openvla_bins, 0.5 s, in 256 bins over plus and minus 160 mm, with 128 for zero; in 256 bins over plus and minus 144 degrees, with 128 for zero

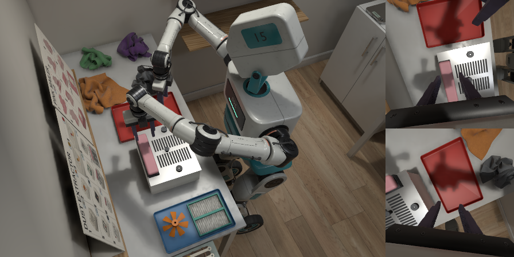R -137 -132 1525, -3 55 83, 22 -81 54, 57. L -200 28 1377, -2 55 84, 96 -24 17, 57. Base. Camera 1386, 3 -55 -84

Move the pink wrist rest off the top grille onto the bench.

127 131 132 127 149 161 86 122 137 140 128 127 127 114 128 128 128
